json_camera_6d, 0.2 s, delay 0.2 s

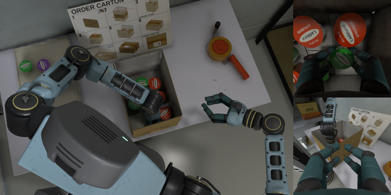R 218 26 986, -81 -29 50, 45 -86 23, 10, tips 19 -13 132, 19 13 131, -19 13 131, -19 -13 131. L 21 75 1235, 0 26 97, 27 93 -24, 30, tips 19 23 130, 19 -23 130, -19 -25 131, -19 25 131. Base. Camera 1250, 0 -26 -97
{"right": {"position": [0.218, 0.026, 0.986], "rotation": [-0.368, -0.412, -0.834, 0.449, -0.863, 0.229], "gripper": 0.010, "thumb": [0.019, -0.013, 0.132], "index": [0.019, 0.013, 0.131], "middle": [-0.019, 0.013, 0.131], "ring": [-0.019, -0.013, 0.131]}, "left": {"position": [0.021, 0.075, 1.235], "rotation": [0.963, -0.258, 0.072, 0.268, 0.932, -0.245], "gripper": 0.030, "thumb": [0.019, 0.023, 0.130], "index": [0.019, -0.023, 0.130], "middle": [-0.019, -0.025, 0.131], "ring": [-0.019, 0.025, 0.131]}, "base": [0.000, 0.000, 0.000]}

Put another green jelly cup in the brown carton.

{"right": {"position": [0.218, 0.026, 0.986], "rotation": [-0.367, -0.413, -0.833, 0.449, -0.863, 0.230], "gripper": 0.010, "thumb": [0.019, -0.013, 0.132], "index": [0.019, 0.013, 0.131], "middle": [-0.019, 0.013, 0.131], "ring": [-0.019, -0.014, 0.131]}, "left": {"position": [0.021, 0.074, 1.235], "rotation": [0.963, -0.258, 0.072, 0.268, 0.932, -0.245], "gripper": 0.048, "thumb": [0.019, 0.036, 0.130], "index": [0.019, -0.036, 0.130], "middle": [-0.019, -0.037, 0.131], "ring": [-0.019, 0.037, 0.131]}, "base": [0.000, 0.000, 0.000]}
